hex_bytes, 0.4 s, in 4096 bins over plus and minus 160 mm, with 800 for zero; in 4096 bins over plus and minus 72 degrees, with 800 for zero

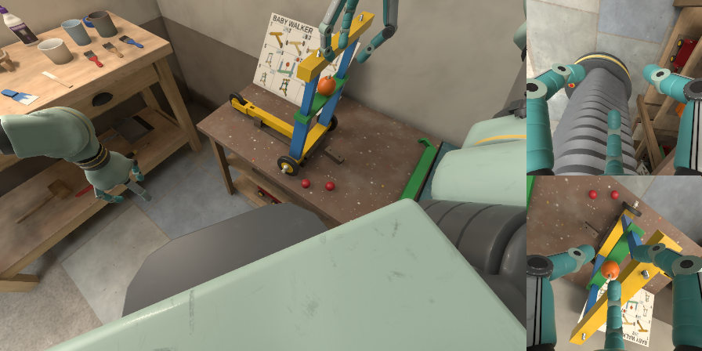R 157 199 398, 1 100 -3, -81 3 59, 49, tips 0 -33 146, 28 16 146, -28 16 146. L -359 500 248, 0 100 0, -4 0 100, 70, tips 0 43 147, 37 -21 146, -36 -21 147. Base. Camera 648, 0 86 51, 100 0 0

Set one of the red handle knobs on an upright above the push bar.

6C664ECC981E8166CAA538008008008008008008008008007FB7FD7FD800800800818800800800800800800800800800800800800
